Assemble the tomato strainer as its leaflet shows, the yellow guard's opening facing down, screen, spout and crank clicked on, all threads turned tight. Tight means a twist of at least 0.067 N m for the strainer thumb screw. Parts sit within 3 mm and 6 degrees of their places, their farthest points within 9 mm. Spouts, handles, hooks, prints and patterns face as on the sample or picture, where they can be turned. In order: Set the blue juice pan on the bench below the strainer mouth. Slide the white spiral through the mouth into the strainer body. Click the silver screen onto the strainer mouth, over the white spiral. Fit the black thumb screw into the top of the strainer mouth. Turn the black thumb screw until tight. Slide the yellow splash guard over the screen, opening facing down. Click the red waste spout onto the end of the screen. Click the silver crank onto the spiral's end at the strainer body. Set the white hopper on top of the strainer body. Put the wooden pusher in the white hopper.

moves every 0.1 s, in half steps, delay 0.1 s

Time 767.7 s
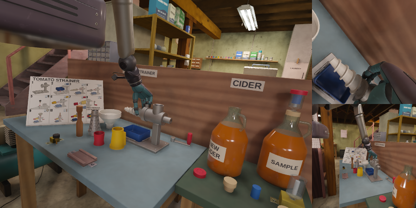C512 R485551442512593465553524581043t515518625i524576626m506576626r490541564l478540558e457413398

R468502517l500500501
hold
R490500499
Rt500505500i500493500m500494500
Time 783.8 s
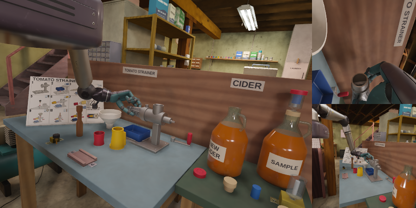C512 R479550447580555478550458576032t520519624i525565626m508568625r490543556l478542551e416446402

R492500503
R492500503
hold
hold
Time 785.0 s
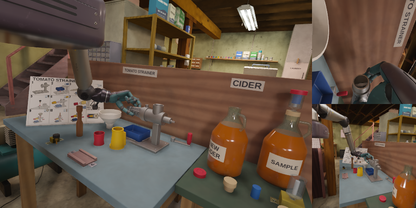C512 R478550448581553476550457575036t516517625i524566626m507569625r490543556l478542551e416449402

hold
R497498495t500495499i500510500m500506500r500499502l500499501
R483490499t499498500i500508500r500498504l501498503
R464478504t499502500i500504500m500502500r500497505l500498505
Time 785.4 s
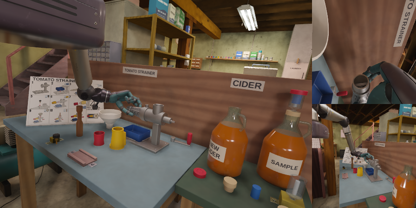C512 R478550448581553476550457575046t516513624i524574626m507575625r490543557l478541552e416449402

R442468503501498504500t499505500r500499506l500500504
R423464496501496509500r500500504l500500502e481472493
R406466478501492519500r500501503l500500502e476448489
R393472458502488528500r500500502e473432484
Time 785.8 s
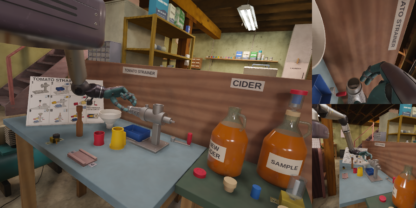C512 R470546448580555477550458576043t515517624i524575626m507576625r490541563l478540556e413445401

R390478443503486537500r500500502l500500502e481416482
R391488438502484542500
R398494436502482547500r500499501l501500501
R403500437502480547500
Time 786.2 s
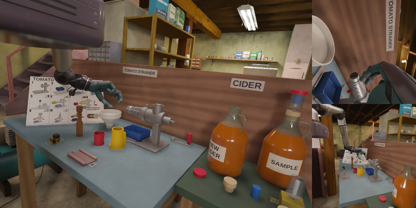C512 R453543441570570484551467579043t515518624i524575626m507576625r490541565l478540558e407431397

R407504439502480547500
R411508442502482547500l500499501
R412512443500482548500
R413512445500482548500e509462489
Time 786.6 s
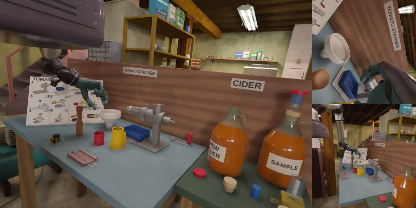C512 R437544433552585492549478584043t515518624i524575626m507576625r490540566l479539559e405419392

R412514443500480548500e511468491
R412516443502480547500
R408522441502480547500
R404528439502482547500
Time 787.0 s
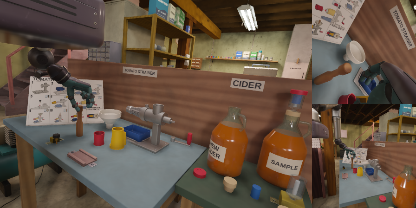C512 R423547425530595497544489589043t515518624i524575626m507576625r490540566l478539560e404412389

R400542437501482545500
R404556439502484542500
R425568452500488533500
R449570467501492523500
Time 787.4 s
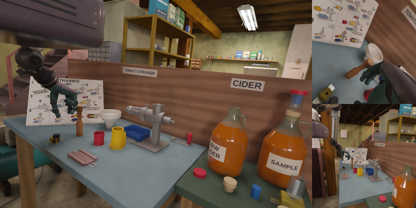C512 R407553416507600500536498593043t515518624i524575626m507576625r490540566l478539560e404414389

R472554480
hold
hold
hold
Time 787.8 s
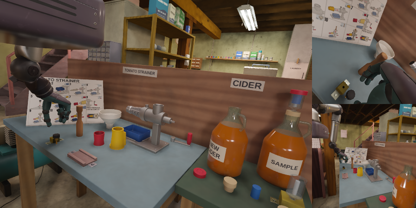C512 R402561414500600500534500594043t515518624i524575626m507576625r490540566l478539560e403423392

hold
hold
hold
R499502498
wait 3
R499518498
R499536498t500505500i500495500m500495500
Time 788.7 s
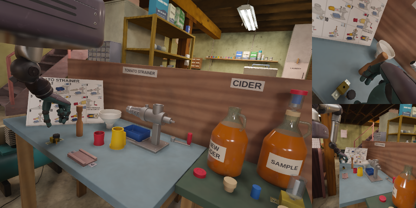C512 R402561414500600500534500594043t515518624i524575626m507576625r490540566l478539560e403423393

R499556498
R499564498
R501564497t500503500i499498500
R501556497t500501500i499500500
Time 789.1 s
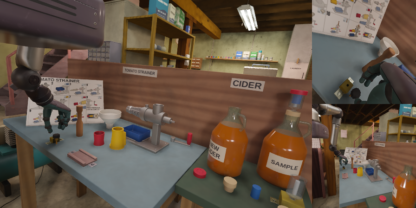C512 R402569414500600500534500594033t516522624i524571626m507571625r490540566l478539560e403430394

R501540497
Ri500501500
hold
Rt499504500i501494500m500495500
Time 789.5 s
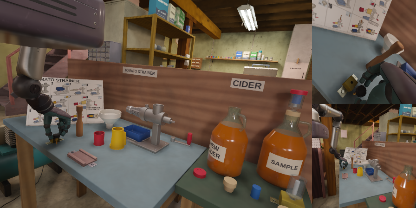C512 R402575414500600500534500594033t516523624i523571626m507571625r490540566l478539560e402437395

Ri501494500
Rt500504500i500494500m500495500
Rt500504500i500494500m500495500
Ri500494500m500495500
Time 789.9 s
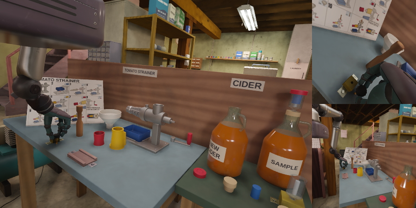C512 R402575414500600500534500594023t515527624i524565626m507565625r490540566l478539560e402437395

Rt500499500i500499499m500495500
Rt501503499i499497499m500499499
Rt501510497i499495498m499497498r500501498l501501498
Rt501514497i499494499m499497498r500500497
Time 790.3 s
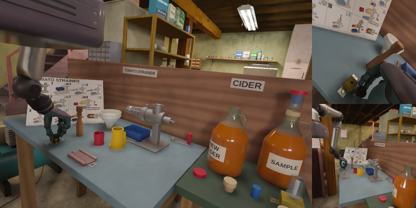C512 R402575414500600500534500594021t515526624i524562625m507562625r490540566l478539560e402437395

Rt501512497m500496498r500500497l501500497
Ri499493498r500500497l500500498
Rm500495498r500500497l500500498
Rr500500497l500500498
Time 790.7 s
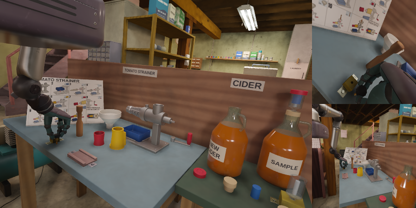C512 R402575414500600500534500594019t515529624i524562626m506562625r490540562l479540556e402437395

Rt501512497r500500497l501501498
Rl501501498
Ri498493498m500495498r500501497l500501498
Rt502513497l500500498
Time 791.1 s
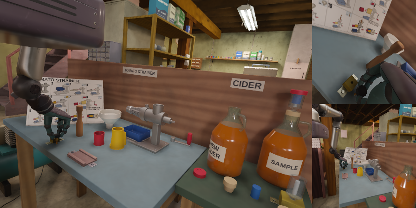C512 R402575414500600500534500594018t515528624i524562626m506562625r490540559l479541554e402437395

R499498496i499492498l500500498
R501480497m500494498r499501499l500501499
R506458498t501514496l500501499
R526438507493498497500i498492497r499501499
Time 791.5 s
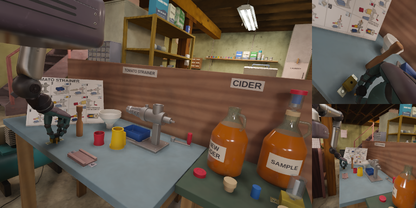C512 R402574414500600500534500594018t515529624i525562626m507562625r490541557l479541551e402437395

R552430513484496494500r500502499
R583430524474494493500t502514496
R604434530466490492500
R619436534461486495500
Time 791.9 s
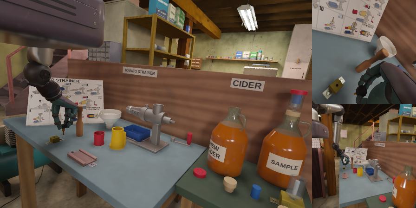C512 R411564416502600491532507594018t514529624i524562626m507562625r490543556l478542551e407424395

R621438535458482499500
R624438535460478505500
R623438534464472512500
R625438532472468519500
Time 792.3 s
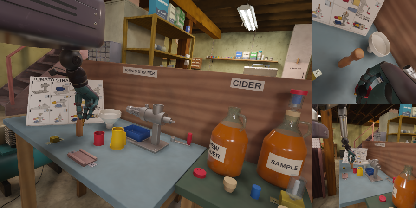C512 R429554422505595471523528593018t514529624i524562626m507562625r490543556l478542551e418410394

R625440530479466523500
R625442525489464527500
R621442523500462529500
R618444522510462527500
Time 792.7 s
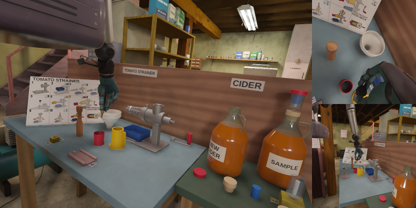C512 R448544427500592460501540592018t514529624i524562626m507562625r490543556l478542551e441401393

R615444522519464526500t503515496i498491497
R610446521526466521500
R609446519532468519500e678524418
R609446519538470513500e661532410
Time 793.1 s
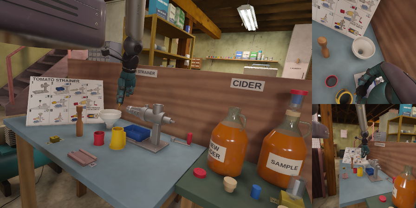C512 R465536431495595468478530593018t515529624i524562626m507562625r490543556l478542551e474398383

R611446520540472510500e646540405
R616446519541476504500e629544405
R615450517539478501500e609550415
R594478515532486501500e582558446
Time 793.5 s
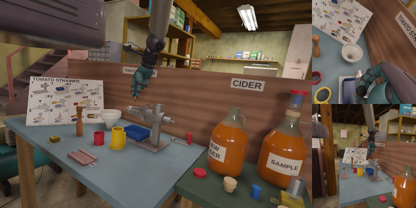C512 R482528435494599487462510592018t515529624i524562626m507562625r490543556l478542551e498399365

R566506509522490500500e556564480
R537520505e532558508
Re514544522
hold
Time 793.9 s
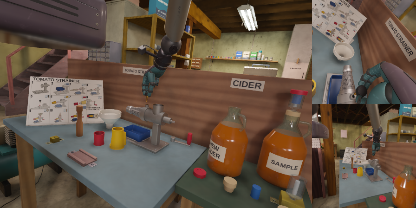C512 R492527438495600498457499590018t515529624i524562626m507562625r490543556l478542551e510405355

hold
hold
R498508497498502497500
R497516495497502495500t501515496
R495522496
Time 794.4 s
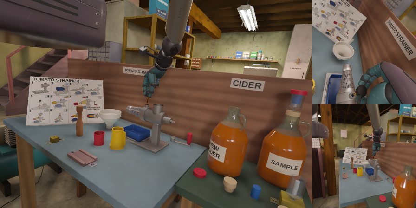C512 R493528438495600498457499590018t515529624i524562626m507562625r490543556l478542551e510406355

R497528495498500497500
R498530497
R499530496
R498522497
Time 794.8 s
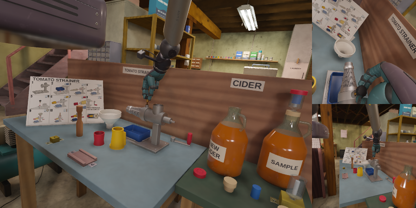C512 R493531437497600497457502590018t515529624i524562626m507562625r490543556l478542551e510408357

hold
hold
hold
R499506496503516498500
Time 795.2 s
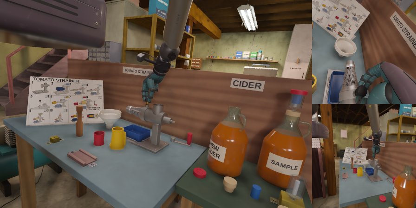C512 R492534437497600497457502590018t515528624i524562625m507562625r490543556l478542551e511410358

R499506496506532494500
R499506496506554494500
R499506496502572496500
R499506496502598499500
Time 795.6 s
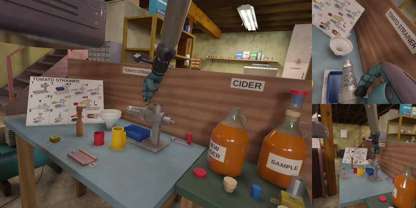C512 R493534437499600499469501595018t515528624i524561625m507561625r490543556l478542551e512410356

R499506496500622500500e492530539
R499506496500640500500i499493498
R499506496499648498500e467540584
R498506494499652498500
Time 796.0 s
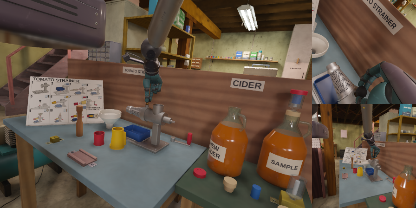C512 R493534438499600500525500597018t514527624i523560625m506560625r490543556l478542551e513413356

R498506494499654498500
R498506494499654498500e447566605
R496504493499654498500
R496504493499654498500t505518495i499496499m499497499
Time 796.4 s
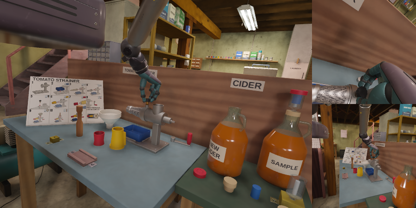C512 R493534438498600501587501548018t512527624i524559625m506560624r490543556l478542551e506417369

R496504493497654499500
R494504494497654499500e464596565
R495504496497654499500e468606557
R495504496498654501500t507517495i499494498m500495498
